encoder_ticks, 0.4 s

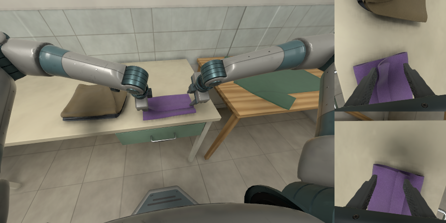R joints 111 46 -113 132 64 -73 0, 583 -208 886, 51 1 -86, -86 -2 -51, 63. L joints 105 22 -104 125 66 -83 18, 577 47 886, 51 1 -86, 86 2 51, 64. Torso joints 579. Base. Head -8 48. Camera 133 -12 1303, 66 -9 -75, -14 -99 0
3310,2574,761,3553,2771,1221,2051,63,3243,2299,862,3470,2804,1101,2248,64,579,0,0,2048,1957,2594

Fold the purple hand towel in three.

3327,2555,775,3480,2920,1228,1958,66,3250,2306,886,3402,2926,1131,2153,67,579,0,0,2048,1957,2594
